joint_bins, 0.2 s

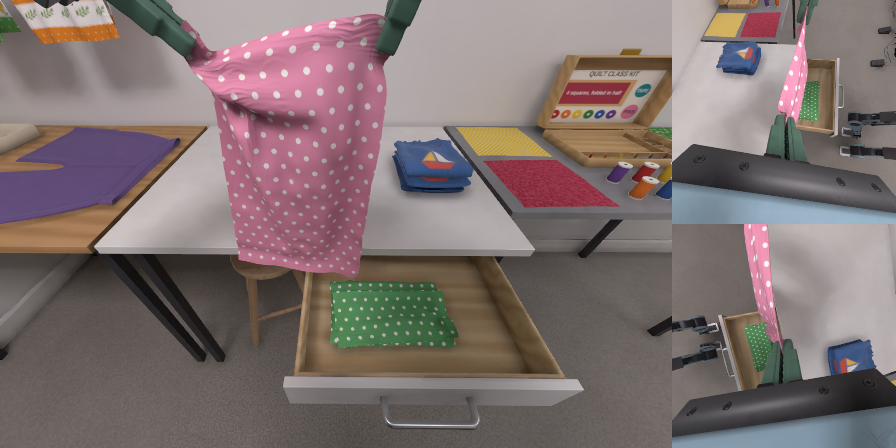R joints 156 20 -79 74 110 -96 -31, 550 -53 1167, 25 30 -92, 96 0 27, 2. L joints 132 36 -45 83 107 -98 -38, 553 157 1166, 19 -66 -72, -96 1 -26, 2. Torso joints 292. Base. Head 0 42. Camera 232 0 1199, 74 0 -67, 0 -100 0

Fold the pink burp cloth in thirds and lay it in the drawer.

128 128 128 128 128 128 128 0 128 128 128 128 128 128 128 0 128 128 103 128 128 128
